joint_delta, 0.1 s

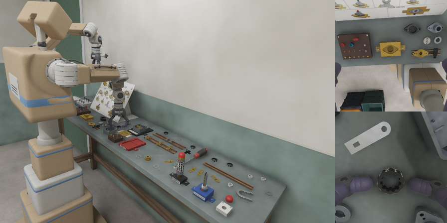R joints 90 -8 -122 66 -60 11 18, 410 -63 -2, 0 0 -100, -86 51 0, 41, tips 0 -30 130, 0 29 130. L joints 136 17 -115 88 -84 43 -117, 400 206 327, 0 0 -100, 0 -100 0, 126, tips 0 75 146, 0 -74 147. Torso joints 551. Base. Camera -291 -1172 569, 69 65 -32, 70 -71 7

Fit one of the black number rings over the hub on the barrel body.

R499502500502500498501498t500503500i500498501 L500499499499500500499500 B500500500
